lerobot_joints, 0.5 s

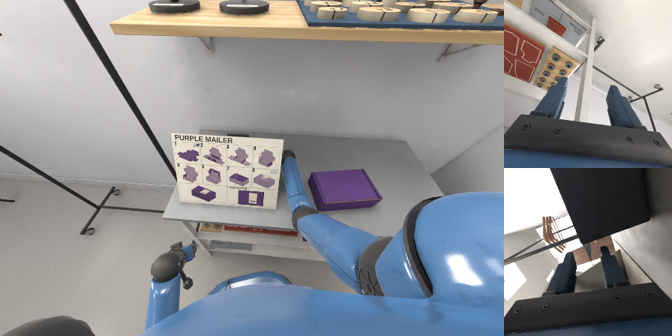R joints 8 27 64 88 -76 -168, 677 -80 919, 38 93 -3, -17 4 -98, 40. L joints -5 -34 136 -6 -79 15, 317 219 768, 40 7 -91, -18 98 0, 62. Torso joints 597. Base. Head -12 51. Camera 104 -15 1516, 61 -13 -78, -20 -98 0
{"right_j1.pos": 7.8, "right_j2.pos": 27.3, "right_j3.pos": 64.1, "right_j4.pos": 88.2, "right_j5.pos": -75.6, "right_j6.pos": -168.3, "right_grip.pos": 42, "left_j1.pos": -4.7, "left_j2.pos": -33.6, "left_j3.pos": 136.3, "left_j4.pos": -5.9, "left_j5.pos": -79.4, "left_j6.pos": 14.8, "left_grip.pos": 66, "t1.pos": 596.7, "forward.pos": 0.0, "left.pos": 0.0, "turn_left.pos": 0.0, "pan.pos": -11.6, "tilt.pos": 51.5}

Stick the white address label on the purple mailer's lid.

{"right_j1.pos": 7.9, "right_j2.pos": 27.3, "right_j3.pos": 64.1, "right_j4.pos": 88.1, "right_j5.pos": -75.7, "right_j6.pos": -168.3, "right_grip.pos": 0, "left_j1.pos": -4.7, "left_j2.pos": -33.6, "left_j3.pos": 136.3, "left_j4.pos": -5.9, "left_j5.pos": -79.3, "left_j6.pos": 14.8, "left_grip.pos": 66, "t1.pos": 596.7, "forward.pos": 0.0, "left.pos": -0.1, "turn_left.pos": 0.0, "pan.pos": -11.6, "tilt.pos": 51.5}
